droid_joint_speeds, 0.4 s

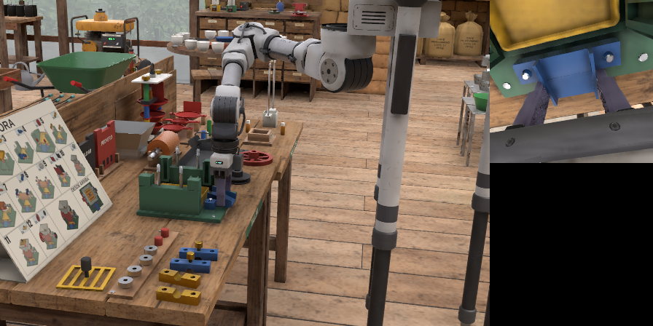R joints 44 97 -112 140 -103 71 97, 516 113 831, 1 1 -100, 0 -100 -1, 53. Torso joints 669. Base. Camera 191 1586 1399, 17 -94 -30, -98 -19 2

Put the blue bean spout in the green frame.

[-0.02, -0.01, -0.03, -0.01, -0.04, 0.00, 0.02, 0.60, 0.000, 0.000, 0.000, 0.000]
